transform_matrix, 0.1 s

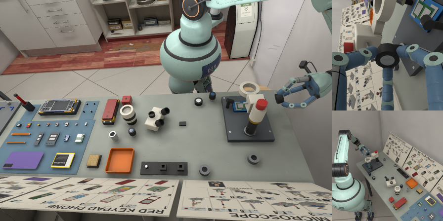R 459 -75 958, -53 -77 -36, 43 12 -90, 32, tips 0 -25 146, 22 11 146, -20 12 146. Base. Camera 549 -637 1514, -52 34 -79, 67 73 -13
matrix: -0.734 0.428 -0.528 0.459 0.625 0.122 -0.771 -0.075 -0.266 -0.895 -0.357 0.958; gripper: 0.032; thumb: 0.000 -0.025 0.146; index: 0.022 0.011 0.146; middle: -0.020 0.012 0.146
base: 0.000 0.000 0.000

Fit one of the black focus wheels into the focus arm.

matrix: -0.795 0.171 -0.583 0.465 0.600 0.078 -0.796 -0.100 -0.091 -0.982 -0.164 0.971; gripper: 0.017; thumb: 0.000 -0.016 0.142; index: 0.009 0.005 0.141; middle: -0.007 0.004 0.140
